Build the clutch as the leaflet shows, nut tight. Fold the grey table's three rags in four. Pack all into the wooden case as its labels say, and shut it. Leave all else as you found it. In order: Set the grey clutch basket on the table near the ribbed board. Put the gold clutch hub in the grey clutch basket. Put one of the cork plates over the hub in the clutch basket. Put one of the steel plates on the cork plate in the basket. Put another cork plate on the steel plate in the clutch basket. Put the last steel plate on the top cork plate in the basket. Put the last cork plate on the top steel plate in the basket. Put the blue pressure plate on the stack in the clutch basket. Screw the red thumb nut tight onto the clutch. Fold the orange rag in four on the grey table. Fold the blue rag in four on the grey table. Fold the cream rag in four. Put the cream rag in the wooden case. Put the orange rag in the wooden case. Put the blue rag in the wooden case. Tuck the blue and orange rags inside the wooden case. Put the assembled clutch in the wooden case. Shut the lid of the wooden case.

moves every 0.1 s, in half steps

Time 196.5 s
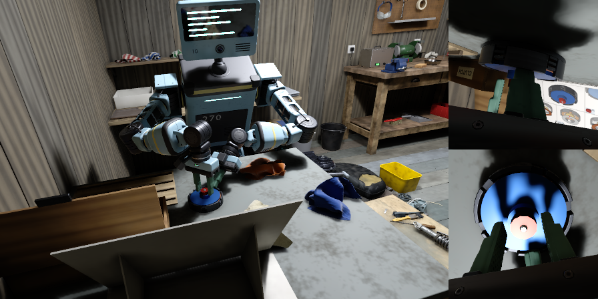C524 R474628446500600500412500547042e410588485 L482629455455555429584499446000e579603519

R499502497500398500500
R498502499500400500500
R498502499500400500500
R501502498498400499500
R502500496498400499500
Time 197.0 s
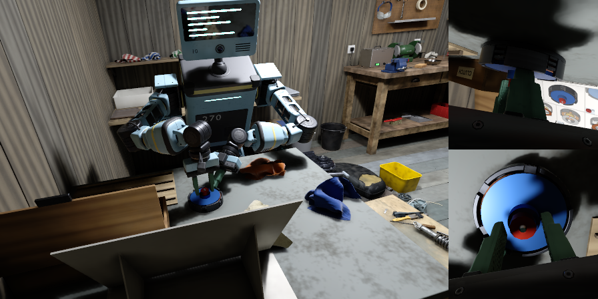C524 R473628446500600500410500457042e409586485 L482629455455555429584499446000e579603519

R501502498500398500500
R499502497500398500500
R499502497500400500500
R501500498500400500500
R501502498500400500500
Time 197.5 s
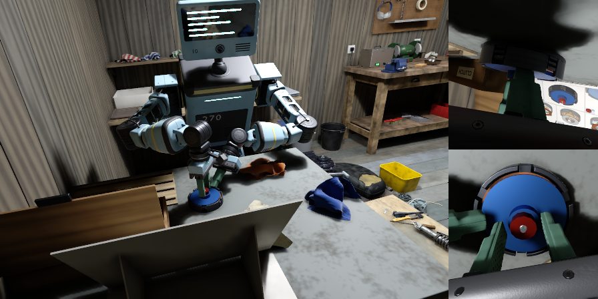C524 R474628446500600500482500402042e408584485 L482629455455555429584499446000e579603519

R498502499500424500500
R498502499500464500500
hold
hold
hold
R500502496500500500495
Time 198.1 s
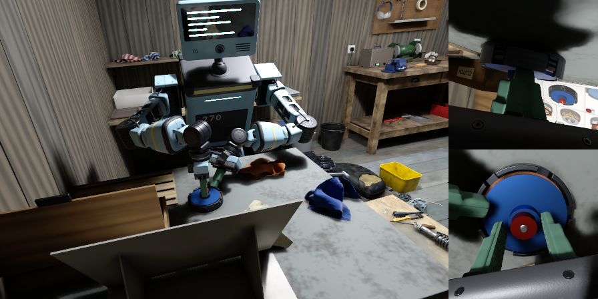C524 R473628446500600500506500400042e408583485 L482629455455555429584499446000e579603519

hold
R499500497500500500495
R501500498500500500495
R501502498500500500495
R501502498500502500495
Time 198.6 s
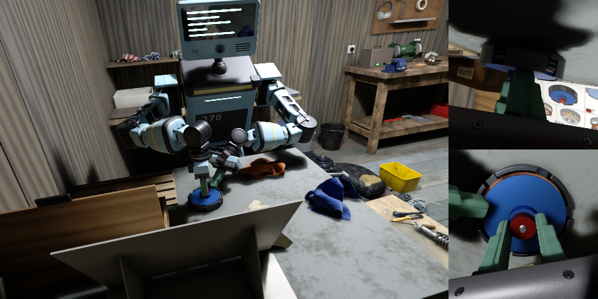C524 R474628446500600500507500400028e408583484 L482629455455555429584499446000e579603519

R498502499500502500495
R499502497500500500495
hold
R499502497502500501495
hold
R499502497500500500504
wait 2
R499502497500508500500
R499502497500536500500
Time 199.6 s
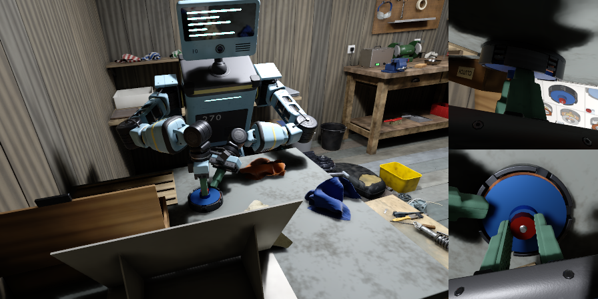C524 R474628446500600500502500400027e408583484 L482629455455555429584499446000e579603519

R499502497500566500500
R499502497501576498500
R499502497501558498500
R499502497500538500500
R499502497502530501500
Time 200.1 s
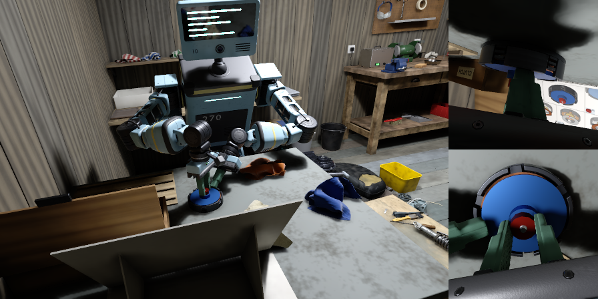C524 R474628446500600500454500411027e408584485 L482629455455555429584499446000e579603519

R499502497500500500500
hold
hold
hold
hold
R499502497500500500515
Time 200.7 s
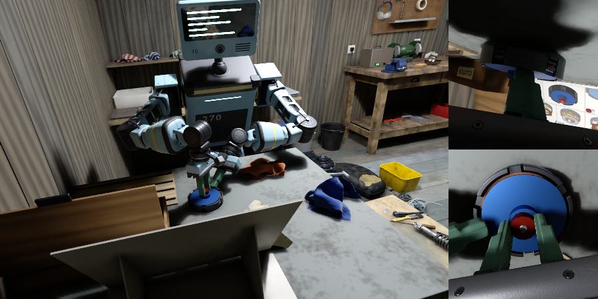C524 R474628446500600500455500411028e408584485 L482629455455555429584499446000e579603519

hold
hold
hold
hold
R501502498500490500500
R501502498500458500500
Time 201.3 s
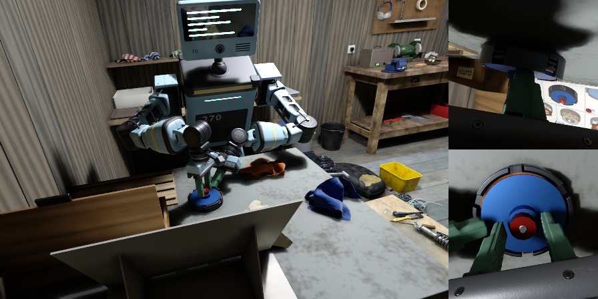C524 R473628446500600500461500408042e408584485 L482629455455555429584499446000e579603519

R500500500500424500500
R498500499500418500500
R499502497500450500500
R501502498500482500500
R501502498
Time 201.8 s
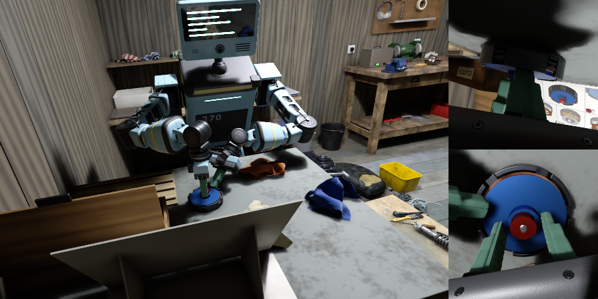C524 R473628446501600500506500400042e408583485 L482629455455555429584499446000e579603519

hold
hold
R499502497502500501460
R499502497502500501460
R501500498500500500465
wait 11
R501500498500502500500
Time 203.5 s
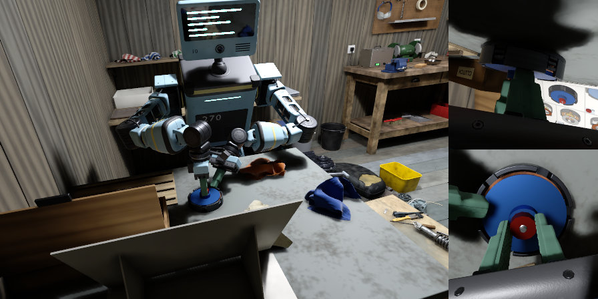C524 R473628446500600500506500400028e408583484 L482629455455555429584499446000e579603519

R501500498500510500500
R499500497500520500500
R499500497500524500500
R499500497500524500500
R499500497500522500500
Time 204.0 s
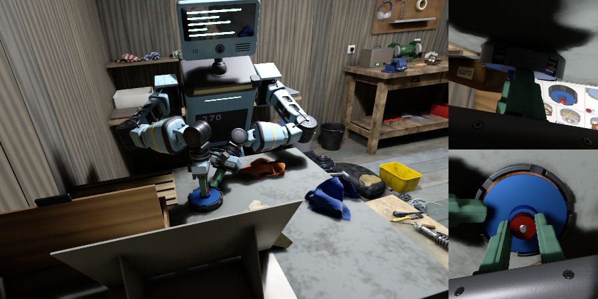C524 R473628446500600500492500400028e408584485 L482629455455555429584499446000e579603519

R499500497500516500500
R499500497501512498500
R499500497501510498500
R499502497500498500500
hold
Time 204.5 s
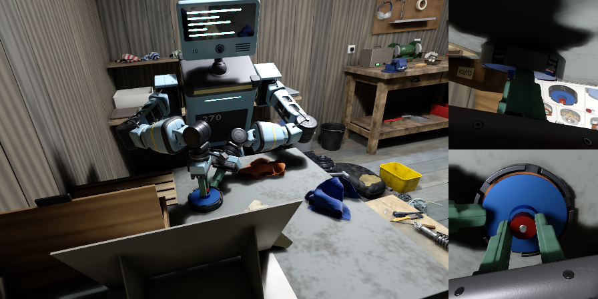C524 R473628446501600500485500401029e408584485 L482629455455555429584499446000e579603519

hold
hold
hold
R499502497500498500514
hold
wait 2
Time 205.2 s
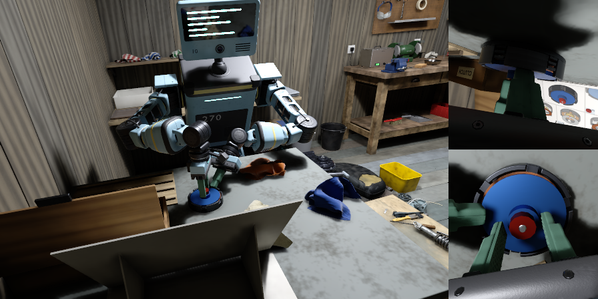C524 R473628446501600500487500401042e408584485 L482629455455555429584499446000e579603519

hold
hold
R501482498500500500513 L508508507506500497522
R501462498 L511488513
R502452501 L514470517
R503454504500502500522 L515456519503498499540
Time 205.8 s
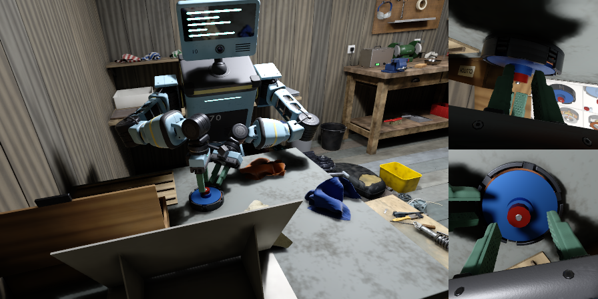C524 R473621446501600500487500401062e408581484 L484625457456557431584500446029e581601519

R504460502501514503500e504470497 L527460530511492497540
R508468502502528501500e507464495 L541468543518486492530
R511472504500536500500e509472496 L547474551524482490500
R511474504500536500500e508480498 L551474553525480488500
R511472504500534500500e511474497 L549472552525482488500
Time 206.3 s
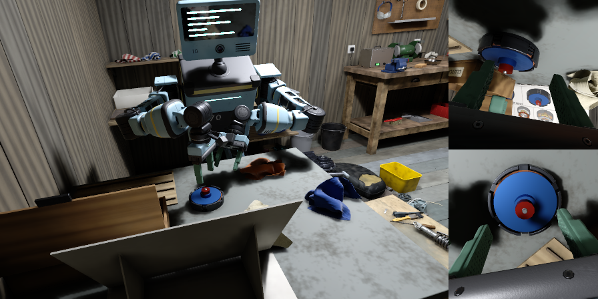C524 R476612446500600500461500408077e410573483 L495617470470572437591502459066e585592518

R510472503502534501500e511468497 L549474552524482490500
R510472503502534501500e507472499 L551474553524480490500
R511474504500536500533e510480499 L550474555525480488500
R511480508500534500500e507478499 L548472554525482488500
R512490511500534500500e504476500 L549474552525482491540
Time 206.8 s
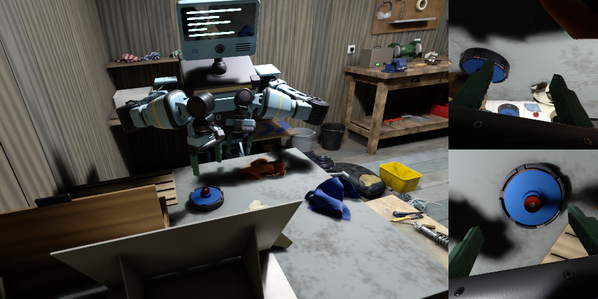C524 R479606448500600501433500425108e412566483 L508609484486586450597501475066e589584518

R513494514500534500500e504482500 L550478550525478496540e522460505
R513494514500534500500 L548484549524476497540e529442509
R513492514500536500500 L547488548526476498500e534442514
R513492514500536500500 L545486547525478500500e537446520
R513494514500534500500 L547486548525478500500e535454524
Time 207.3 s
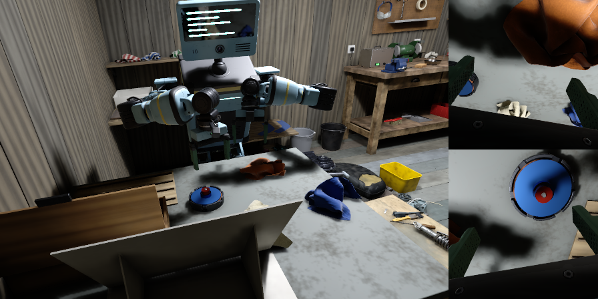C524 R482604451500600500414500449110e414563483 L519605496495594467600503494110e597571521

R513494514500534500500 L547486548525476500500e530468523
R513494514500534500500 L545488547525476500500e533464527
R513494514500534500500 L545486547525476500500e536464531
R513492514500534500500 L545484547524478502500
R513492514501534498500 L545484547524478502500
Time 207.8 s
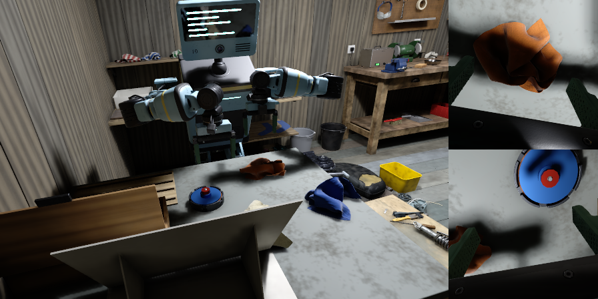C524 R486602455500600500402500482110e416562482 L533601510499599490598503518110e606563529

R513494514501536498500 L545486547525478500500
R511494513500534500500 L538486543523478499500
R511494513500534500500 L523492529514486499500
R514494512500534500500
R514494512502534501500
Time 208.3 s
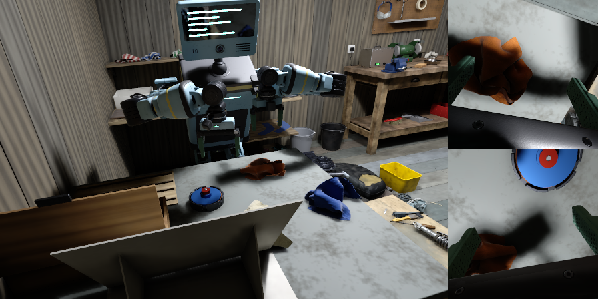C524 R489600459500600500401500514110e417561482 L539599517499600503595500531110e612563535

R513494514502534501500
R513494514500536500500
R513492514500536500500
R513492514500534500500
R513492514500534500500
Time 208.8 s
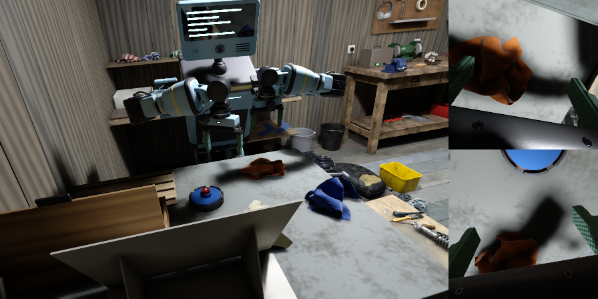C524 R493598462500600500411500546110e420560482 L539599517500600503595500530110e612563534

R511494513500534500500
R511494513500534500500
R513494514501534498500
R513494514501534498500
R513492514500534500500
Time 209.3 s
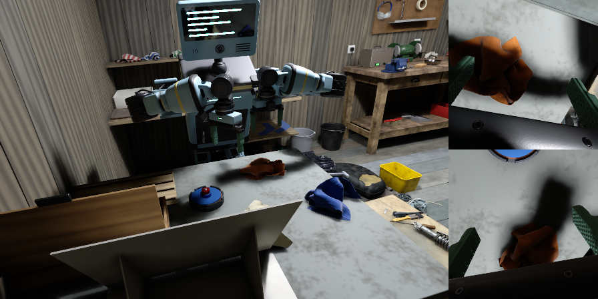C524 R496596466501600500430500572110e422558482 L539599517500600503595500530110e612563534

R511494513500532500500
R507496508500520500500
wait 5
R500500500
hold
hold
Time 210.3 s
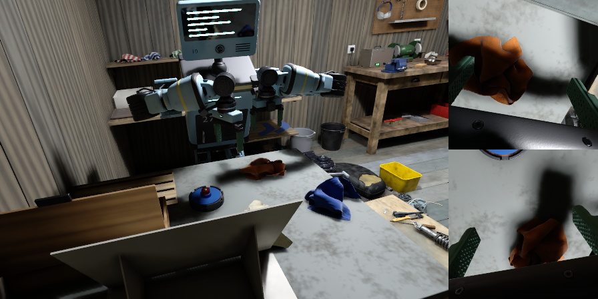C524 R497596467501600500439500579110e424557482 L539599517500600503595500530110e612563534

L500510500500484500460
L498518499500470500460
L496524498500464500460
R500498500 L495524497500464500460
L496522498500464500471e501500503
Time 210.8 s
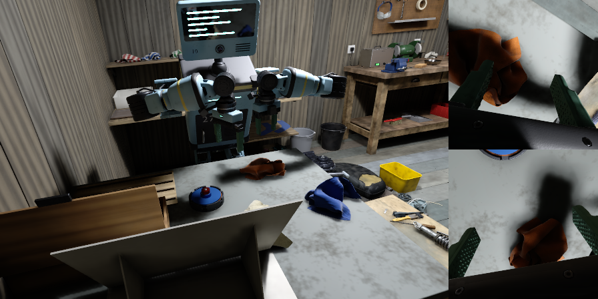C524 R497596467501600500439500579110e424557482 L539603517499600503587500550069e612565534

L496522498498464499500
L496524498498464499500
L496526498500466500500
R500500500 L496522495500466500500
L496522498501464498500
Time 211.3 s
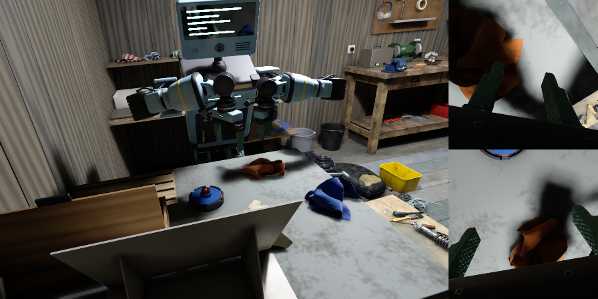C524 R497595467501600500439500579110e424557483 L538610516499600502563500577047e612566534

L496522498501464498500
L496522498498464499500
L496524498498464499500
L496524498500464500500e501506498
Re500498500 L495522497500464500500e499504497
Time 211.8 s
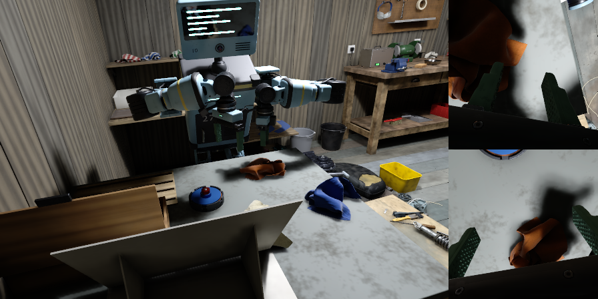C524 R497595467501600500439500579110e424557482 L537616516499600501534499594047e611569534

L496520498498464499500
L496520498498466499500
L496526498501466498500
L496524495500464500500
L496522498498464499500
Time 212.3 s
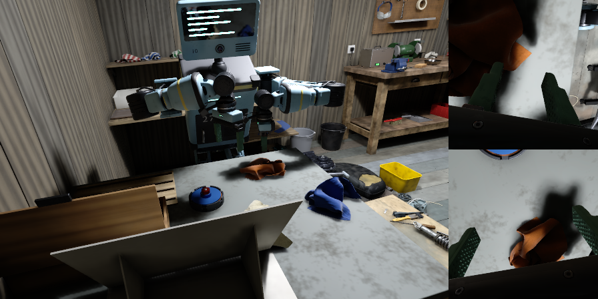C524 R497595467501600500439500579110e424556483 L536622515499600500501500600047e611572533

L496522500498464499500
L496522498500468500500
L498514499500480500500
hold
hold
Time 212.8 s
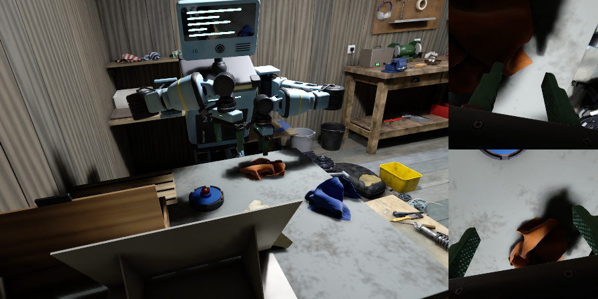C524 R497595467501600500439500579110e424556483 L535626515500600500478500598047e610574532

L500500500500500500500
L501502498500500500491
L503514495500498500500
L505526491501494498500
L508532490501492498500e504510502
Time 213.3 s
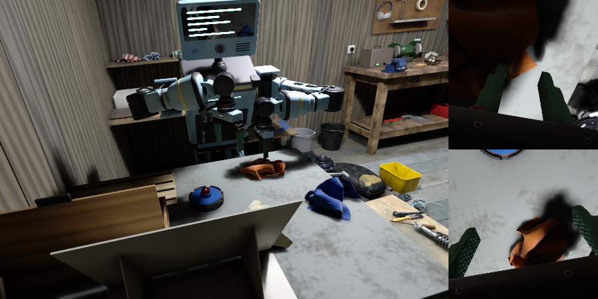C524 R497595467501600500439500579110e424556483 L536630513500600500476500597038e610576532

L508532490500494500500
L504520493500496500500
hold
hold
hold
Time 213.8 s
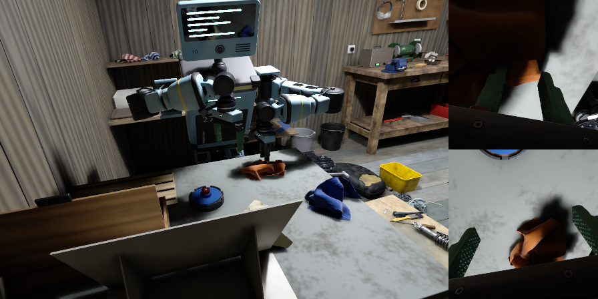C524 R497595467501600500439500579110e424557483 L537634512500600500473500596038e610577533

hold
L501502498
L501504498
L500508500
L500508500
L500508500
